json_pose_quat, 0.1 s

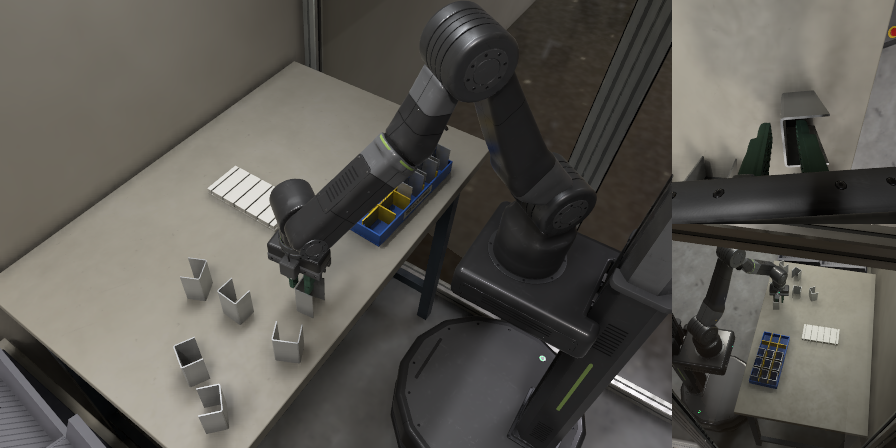R 393 360 62, 0 0 -100, -99 -13 0, 24. Base. Camera -22 839 960, 38 -54 -75, -82 -57 0
{"arm": {"position": [0.393, 0.360, 0.062], "rotation": [0.000, -0.752, 0.660, 0.000], "gripper": 0.024}, "base": [0.000, 0.000, 0.000]}

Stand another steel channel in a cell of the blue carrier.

{"arm": {"rotation": [0.001, -0.751, 0.660, 0.000], "gripper": 0.000}}
